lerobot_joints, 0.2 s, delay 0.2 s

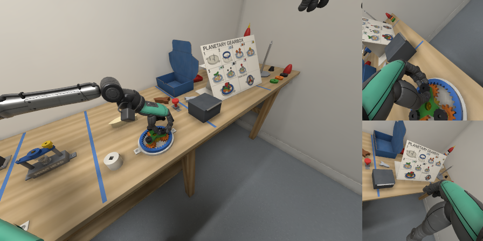R joints 137 42 -72 92 -90 100 -137, 520 -142 387, 0 1 -100, 99 16 1, 96, tips 15 -12 123, 21 106 124, 4 106 125, -13 107 122, -28 104 102. L joints 132 73 -119 121 98 -48 -5, 496 195 56, 0 1 -100, -66 75 1, 16, tips 16 -32 124, 24 -63 125, 6 -64 125, -10 -41 57, -22 -41 51. Torso joints 142. Base. Camera 204 24 385, 72 23 -66, 25 -97 -7
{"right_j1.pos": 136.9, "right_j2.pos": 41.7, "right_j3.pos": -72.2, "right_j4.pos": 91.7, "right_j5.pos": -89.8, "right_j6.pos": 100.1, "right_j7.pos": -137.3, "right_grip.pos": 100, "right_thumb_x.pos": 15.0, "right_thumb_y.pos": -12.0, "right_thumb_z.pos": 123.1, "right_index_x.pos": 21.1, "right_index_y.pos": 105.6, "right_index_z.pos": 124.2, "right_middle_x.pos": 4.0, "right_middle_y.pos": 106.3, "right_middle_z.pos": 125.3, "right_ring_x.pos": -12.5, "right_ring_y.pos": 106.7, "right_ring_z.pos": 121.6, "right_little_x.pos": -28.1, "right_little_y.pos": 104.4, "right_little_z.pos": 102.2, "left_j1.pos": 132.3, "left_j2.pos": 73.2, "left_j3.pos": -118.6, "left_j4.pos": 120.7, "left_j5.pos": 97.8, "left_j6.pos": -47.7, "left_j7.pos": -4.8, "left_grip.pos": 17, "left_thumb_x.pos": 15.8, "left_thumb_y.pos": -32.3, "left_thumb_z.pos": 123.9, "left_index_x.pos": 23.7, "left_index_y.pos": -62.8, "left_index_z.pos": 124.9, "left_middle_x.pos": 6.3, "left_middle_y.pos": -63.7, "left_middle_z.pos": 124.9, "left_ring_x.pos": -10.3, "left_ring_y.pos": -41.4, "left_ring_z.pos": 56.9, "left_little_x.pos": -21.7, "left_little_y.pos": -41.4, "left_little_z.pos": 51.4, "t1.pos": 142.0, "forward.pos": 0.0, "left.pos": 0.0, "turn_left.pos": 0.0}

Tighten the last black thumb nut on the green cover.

{"right_j1.pos": 137.6, "right_j2.pos": 41.3, "right_j3.pos": -72.0, "right_j4.pos": 91.1, "right_j5.pos": -89.7, "right_j6.pos": 100.6, "right_j7.pos": -137.4, "right_grip.pos": 100, "right_thumb_x.pos": 14.9, "right_thumb_y.pos": -12.0, "right_thumb_z.pos": 123.1, "right_index_x.pos": 21.1, "right_index_y.pos": 105.6, "right_index_z.pos": 124.2, "right_middle_x.pos": 3.9, "right_middle_y.pos": 106.3, "right_middle_z.pos": 125.3, "right_ring_x.pos": -12.6, "right_ring_y.pos": 106.7, "right_ring_z.pos": 121.6, "right_little_x.pos": -28.2, "right_little_y.pos": 104.3, "right_little_z.pos": 102.2, "left_j1.pos": 118.1, "left_j2.pos": 62.9, "left_j3.pos": -104.1, "left_j4.pos": 100.1, "left_j5.pos": 128.5, "left_j6.pos": -69.6, "left_j7.pos": -66.7, "left_grip.pos": 1, "left_thumb_x.pos": 17.1, "left_thumb_y.pos": -57.4, "left_thumb_z.pos": 113.9, "left_index_x.pos": 21.9, "left_index_y.pos": -50.5, "left_index_z.pos": 120.8, "left_middle_x.pos": 5.9, "left_middle_y.pos": -51.9, "left_middle_z.pos": 119.6, "left_ring_x.pos": -10.2, "left_ring_y.pos": -42.3, "left_ring_z.pos": 56.0, "left_little_x.pos": -21.5, "left_little_y.pos": -41.8, "left_little_z.pos": 50.9, "t1.pos": 138.8, "forward.pos": -0.1, "left.pos": 0.1, "turn_left.pos": 0.0}
